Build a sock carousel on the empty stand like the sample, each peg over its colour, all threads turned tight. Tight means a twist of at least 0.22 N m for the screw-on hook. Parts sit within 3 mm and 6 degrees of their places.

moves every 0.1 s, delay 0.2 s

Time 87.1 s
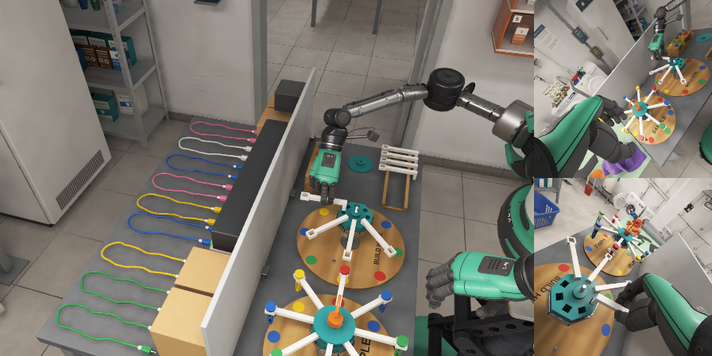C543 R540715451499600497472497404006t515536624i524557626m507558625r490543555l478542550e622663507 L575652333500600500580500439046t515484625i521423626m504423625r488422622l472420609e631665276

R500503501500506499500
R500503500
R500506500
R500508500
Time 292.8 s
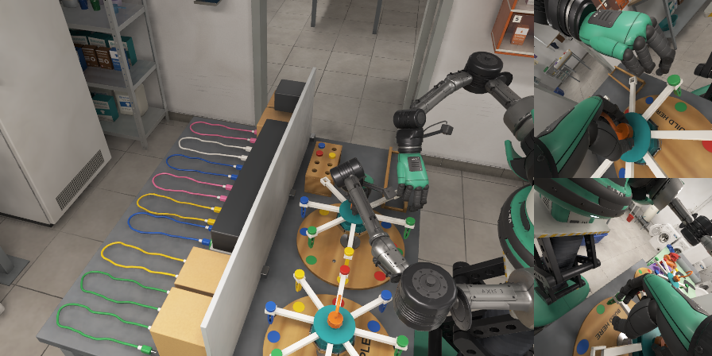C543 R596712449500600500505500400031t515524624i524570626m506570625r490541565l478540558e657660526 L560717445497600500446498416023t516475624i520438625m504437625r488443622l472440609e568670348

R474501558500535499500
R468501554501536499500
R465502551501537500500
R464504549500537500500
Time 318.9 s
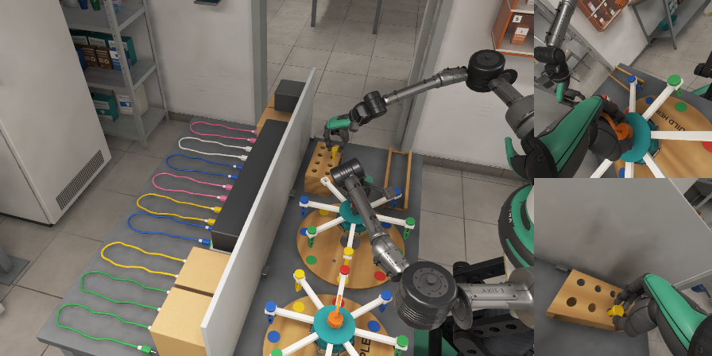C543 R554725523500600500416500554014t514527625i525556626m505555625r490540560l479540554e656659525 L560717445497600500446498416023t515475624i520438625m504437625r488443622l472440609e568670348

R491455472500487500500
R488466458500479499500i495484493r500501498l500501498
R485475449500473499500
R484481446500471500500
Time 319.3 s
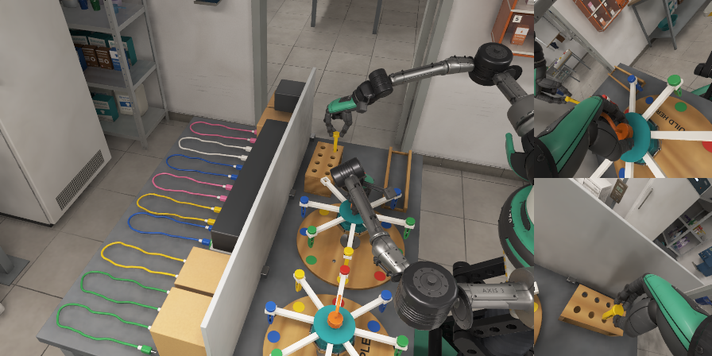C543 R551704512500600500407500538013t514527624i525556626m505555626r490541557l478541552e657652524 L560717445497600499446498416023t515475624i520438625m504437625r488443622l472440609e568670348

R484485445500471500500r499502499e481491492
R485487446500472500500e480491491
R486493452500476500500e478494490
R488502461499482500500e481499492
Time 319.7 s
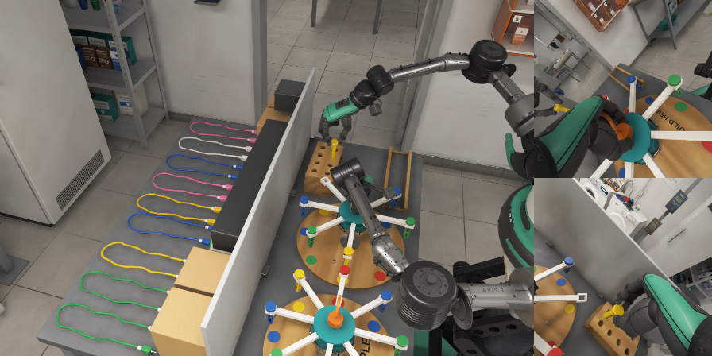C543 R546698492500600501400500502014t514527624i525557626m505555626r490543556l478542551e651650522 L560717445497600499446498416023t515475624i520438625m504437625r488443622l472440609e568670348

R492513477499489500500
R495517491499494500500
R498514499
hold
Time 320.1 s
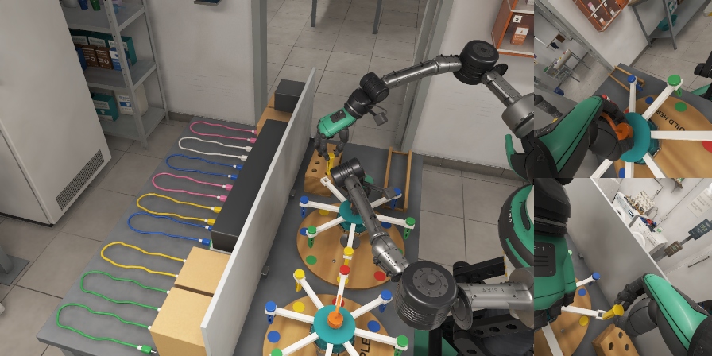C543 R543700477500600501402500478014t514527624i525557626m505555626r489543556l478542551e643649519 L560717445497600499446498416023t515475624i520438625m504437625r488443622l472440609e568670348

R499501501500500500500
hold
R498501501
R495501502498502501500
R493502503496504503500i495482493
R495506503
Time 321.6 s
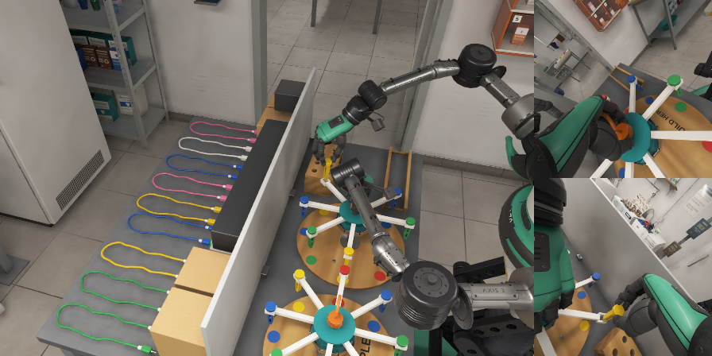C543 R541703478497600497402496481014t514527624i523557627m505556626r489543556l478542551e643652520 L560717445497600499446498416023t515475624i520438625m504437625r488443622l472440609e568670348

hold
hold
hold
R498501500498494500500
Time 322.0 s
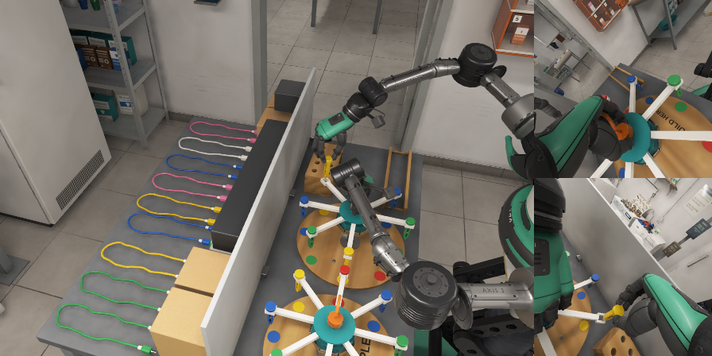C543 R541701478497600497402496481015t514527625i521557626m505555626r489543556l478542551e644651519 L560717445497600499446498416023t515475624i520438625m504437625r488443622l472440609e568670348

R498503499497489499500
R498508500498491499500t501527490i499482492m501489494
R498512500
R499509500
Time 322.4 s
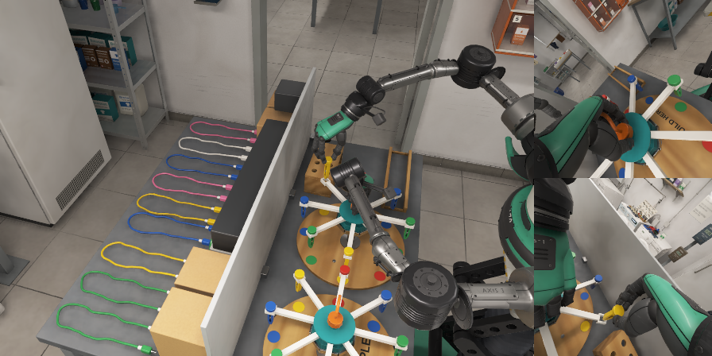C543 R541702477498600494404497472015t514527625i521557626m505555626r489543556l478542551e643652520 L560717445497600499446498416023t515475624i520438625m504437625r488443622l472440609e568670348

hold
hold
hold
R497503502500504500500t505528491i496485494e500496499
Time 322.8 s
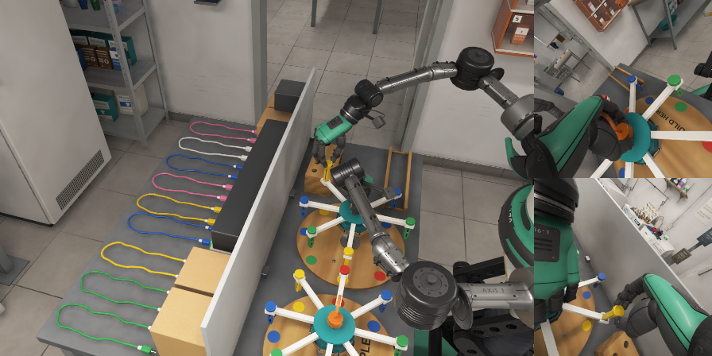C543 R541704477498600494404497471014t511526624i524555626m507556626r489543556l478542551e643654520 L560717445497600499446498416023t515475624i520438625m504437625r488443622l472440609e568670348

R497505502500509499500e501494499
R497506502500511499500e499494498
R497507502500510499500
R498514501t506528491i496484493
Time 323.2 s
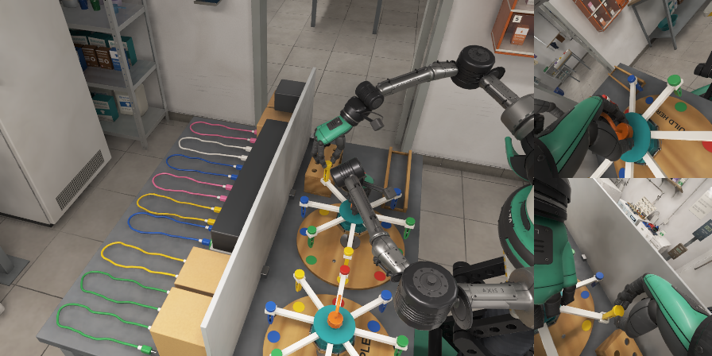C543 R541705478498600494402497478014t512527624i524556626m507556626r489543556l478542551e643653520 L560717445497600499446498416023t515475624i520438625m504437625r488443622l472440609e568670348

R499520501
R499523501
R499520502
R498514501
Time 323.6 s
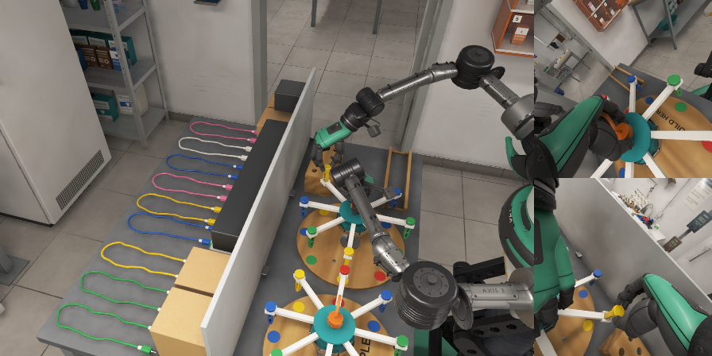C543 R541711478498600495401497485014t512526624i524556626m507556625r489543556l478542551e642653519 L560717445497600499446498416023t515475624i520438625m504437625r488443622l472440609e568670348

hold
hold
R499504502t507528491
R499505502
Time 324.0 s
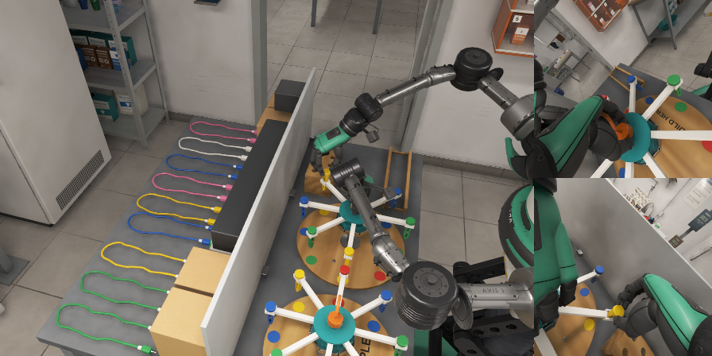C543 R541713478498600494401497485014t512526624i524556626m507556625r489543556l478542551e642654519 L560717445497600499446498416023t515475624i520438625m504437625r488443622l472440609e568670348

R499507501
R499511500
R499515500
R499518500
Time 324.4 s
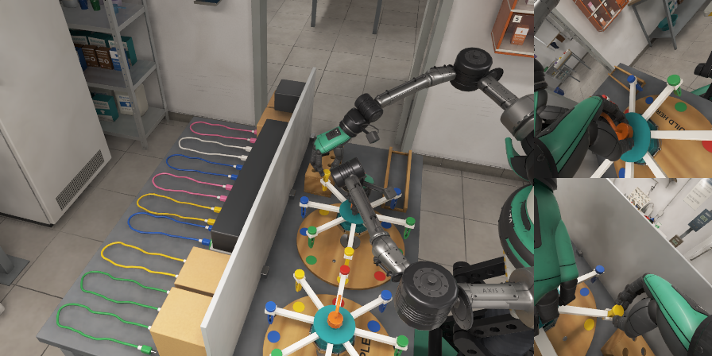C543 R541714478498600495401497485015t515526624i524556626m507555625r489543556l478542551e642655520 L560717445497600499446498416023t515475624i520438625m504437625r488443622l472440609e568670348

R499518501
R499516501
R499512501
hold
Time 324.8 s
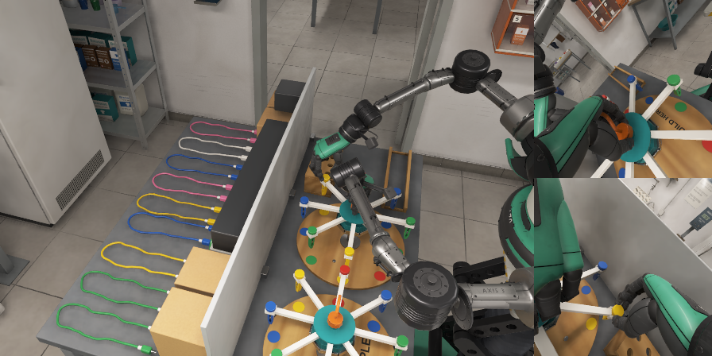C543 R541719477498600495401497485015t515526625i523556626m507555625r489543556l478542551e641656520 L560717445497600499446498416023t515475624i520438625m504437625r488443622l472440609e568670348

Rt503529491m499490496
hold
R499506501500499499500
R498506501500490499500
R498506502500482500500e498504500
R499506502500485500500e499503500
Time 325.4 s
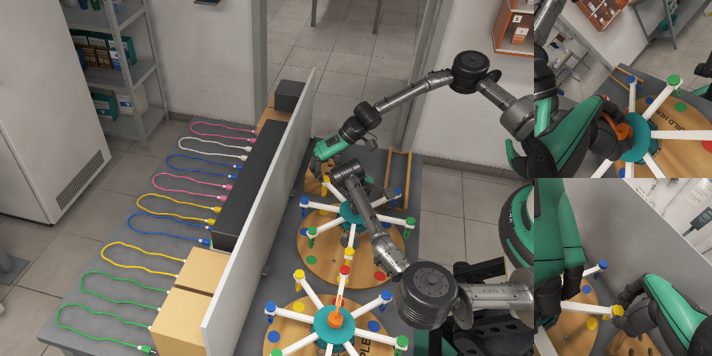C543 R541720477498600495401497485015t515526625i523556626m507555625r489543556l478542551e641657520 L560717445497600499446498416023t515475624i520438625m504437625r488443622l472440609e568670348

Re499502500
Rt499528490
hold
hold
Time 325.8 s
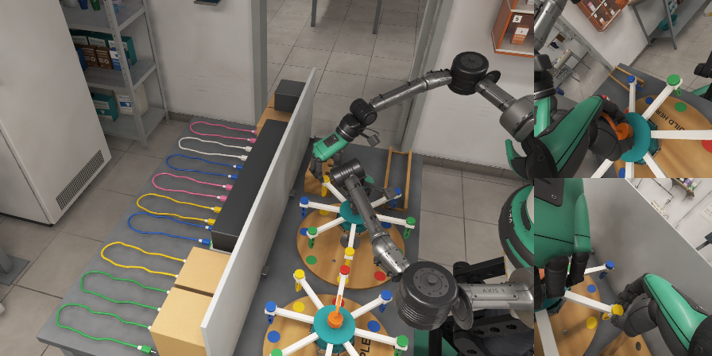C543 R541720477499600494405497468014t517526625i523557626m507555625r489543556l478542551e641657520 L560717445497600499446498416023t516475624i520438625m504437625r488443622l472440609e568670348

R499504501t499521494i498486495m499493497
R499502502t499507499i499495499m500498499
Rt500499500i500501500m500501500
R499501501t500499500i499501500
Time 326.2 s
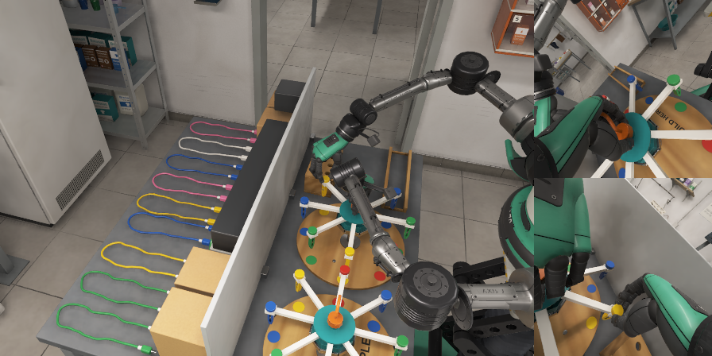C543 R541720477499600494405497468014t517526625i524557626m506555626r489543556l478542551e641657520 L560717445497600499446498416023t516475624i520438625m504437625r488443622l472440609e568670348

R501493502t500498500i499502500m500502500
R506485503t500498500i499502500m500502500
R519482506500498499500t500496499i500507499m500507499r500499501l500499501
R534485509501497499500t499493500i500513499m500514500r500499502
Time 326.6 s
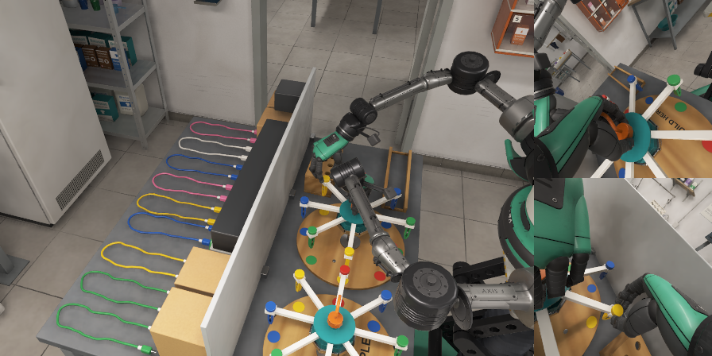C543 R541719478499600494405497468019t517524625i524560627m506557626r489543556l478542551e642657520 L560717445497600499446498416023t516475624i520438625m504437625r488443622l472440609e568670348

R547491512501495500500t498496500i500510499m500512500r500498506l501498505
R554496511502493500500t498500500r500499504l501499503
R556500503502491499500t499504500r500499507l501499506
R555500491502491498500
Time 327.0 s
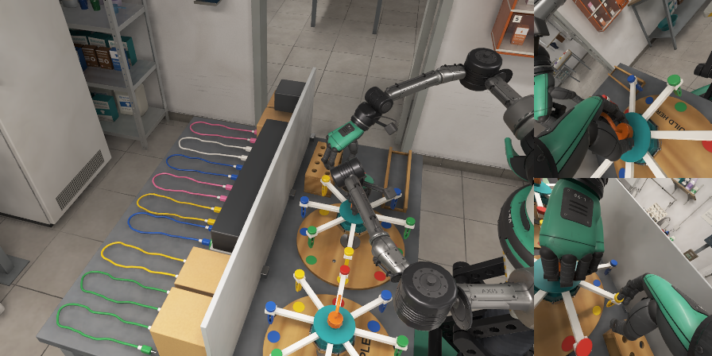C543 R554712481499600496407498464036t516519625i523571626m506569626r490542558l478541553e654657525 L560717445497600500446498416023t516475624i520438625m504437625r488443622l472440609e568670348

R551499478502491498500i500499500r500499504l500499504
R545500469502492499500
R537501466501493499500
R530502469501494499500
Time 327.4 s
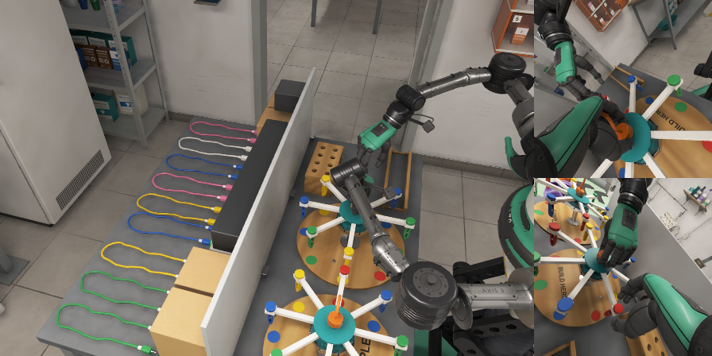C543 R577711478500600498412499453034t515522625i523572626m506571625r490540565l479539559e674663528 L560717445497600499446498416023t515475624i520438625m504437625r488443622l472440609e568670348

R521506477l501500500
R512508485500498499500
R505506493
hold
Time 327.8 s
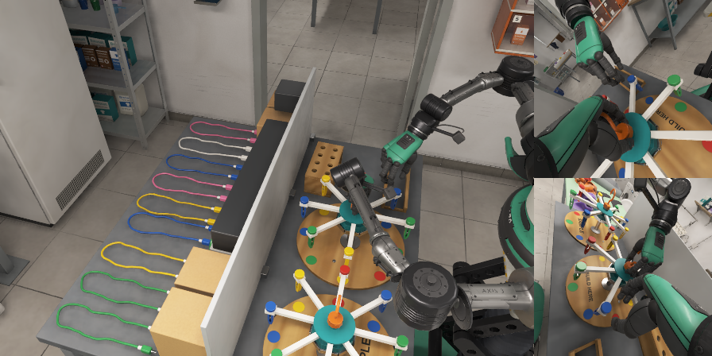C543 R592712465500600501416500446033t515522625i523571626m506571625r490540566l479539559e680665528 L560717445497600499446498416023t515475624i520438625m504437625r488443622l472440609e568670348

hold
hold
R497507499
R497512499e498499501
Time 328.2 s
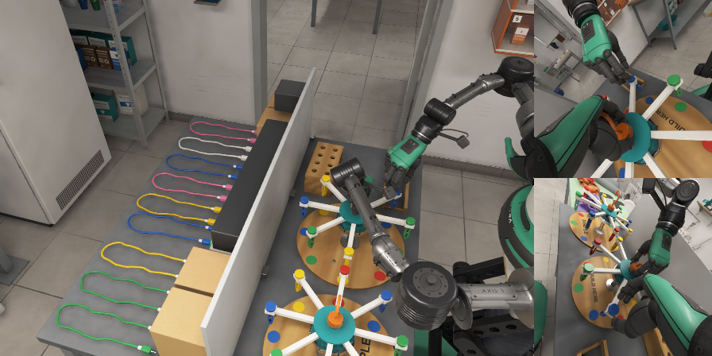C543 R593713464500600500416501446033t515522625i523571626m506571625r490540566l479539559e680665528 L560717445497600499446498416023t515475624i520438625m504437625r488443622l472440609e568670348

R497515499e498499501
R498514500e499500501
R499510500e499501501
Re501501500
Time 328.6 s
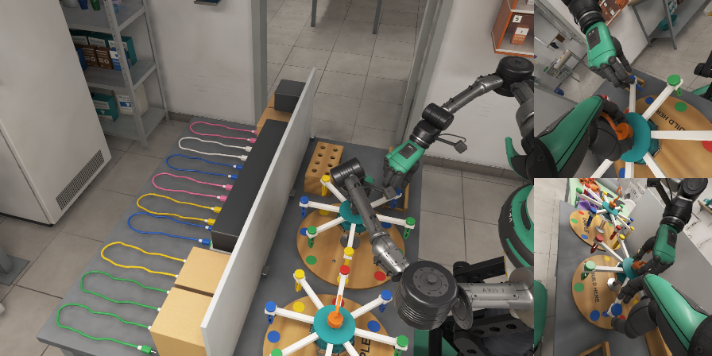C543 R592718463501600500416501446033t515522625i523571626m506571625r490540566l479539559e679665528 L560717445497600499446498416023t516475624i520438625m504437625r488443622l472440609e568670348

R498501501
hold
Rt500504500i501496500m500497500
Rt500506500i501494500m500495500
Rt500506500i500494500m500495500
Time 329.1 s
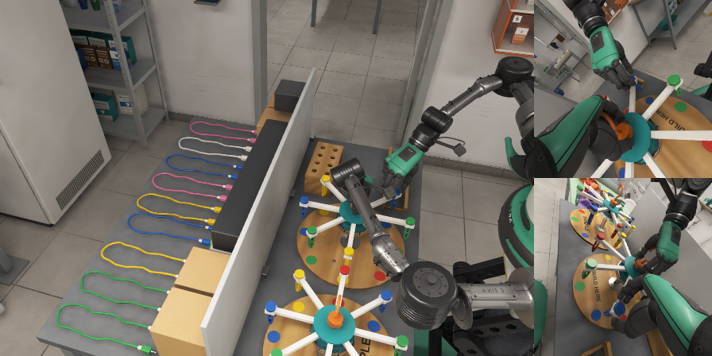C543 R592719463500600500416501446033t515522625i523571626m506571625r490540566l479539559e679665528 L560717445497600499446498416023t516475624i520438625m504437625r488443622l472440609e568670348

Rt500506500i500494500m500495500
Rt499505500i500494500m500495500
Rt499506500i500494500m500495500
Rt500506498i499496499m500498499
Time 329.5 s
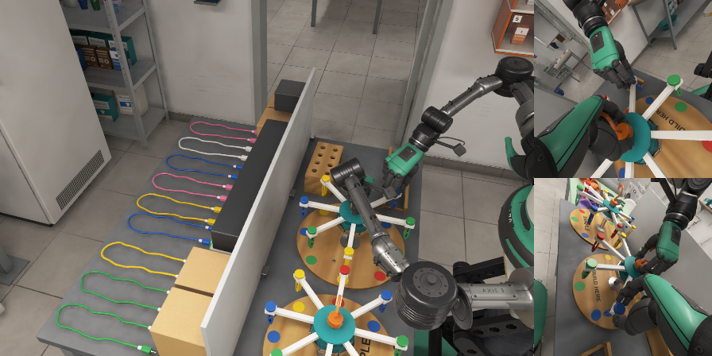C543 R592719463500600500416501446021t516529625i524564626m506565625r490540566l479539559e679665528 L560717445497600499446498416023t516475624i520438625m504437625r488443622l472440609e568670348

Rt501515495i498493497m500494497r500501498l500501498
Rt503524490i498489495m499490495r500500497
Rt503526490i498487495m499488495l501500497
Rt503526490m499488495r500500497l501500498
Rr500500497l501501498
Rl500500498
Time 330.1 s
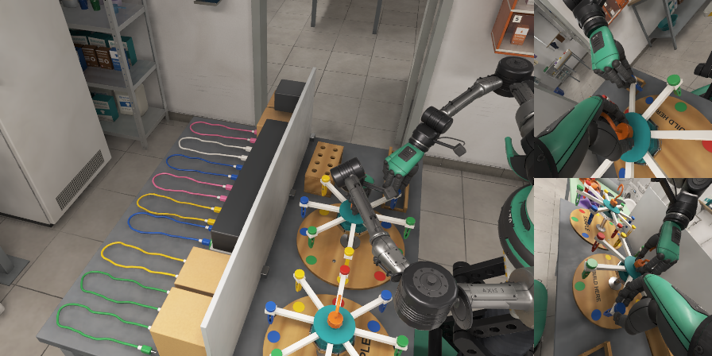C543 R592719463501600500416501446015t515532624i524561625m506563625r490540562l479539556e679665528 L560717445497600499446498416023t516475624i520438625m504437625r488443622l472440609e568670348

Rr500500497l500500498
hold
R498500501500502500500r500501497l500501498
R498500501499509500500
R498500501499515500500
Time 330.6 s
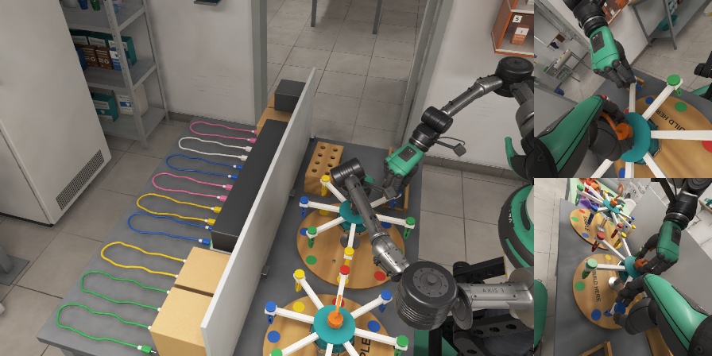C543 R592719463500600500416501446015t515532624i524561625m505563625r490540559l479540554e679665528 L560717445497600499446498416023t516475624i520438625m504437625r488443622l472440609e568670348

R498500500500512500500i497487496m500488495r500501498l500501498
hold
hold
Rr500502499
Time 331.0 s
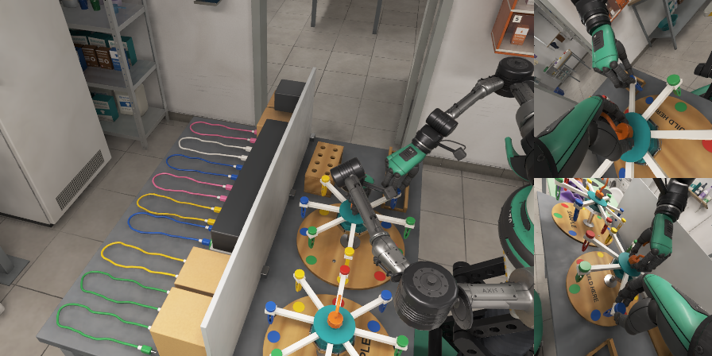C543 R592719463500600500409500459015t514532624i524560625m506563625r490541557l478541551e680665528 L560717445497600499446498416023t516475624i520438625m504437625r488443622l472440609e568670348

Rt503519493i498491496m500490496r500501500
Rt501507498i499497499m500497499
Rt500499500i500501500m500501500r500499500
Rt500499500i500501500m500501500r500499500
Rt500499500i500502500m500502500
Rt500498500i500502500m500502500
Rt501495500i500507500m500506500r500499502l500499501
Rt501494500i499509500r500499504l500499503
Rt501496500i499509500m500503500
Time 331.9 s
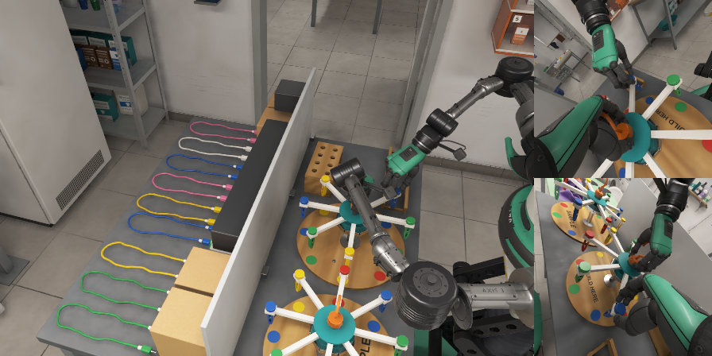C543 R592719463500600500409500459021t514529624i524563626m506567625r490542556l478542551e679665528 L560717445497600499446498416023t516475624i520438625m504437625r488443622l472440609e568670348

Ri499503500r500499506l501499506
Ri500499500l501500504
Rr500500504l500500503
R499499501m501499500r500500502l500500502
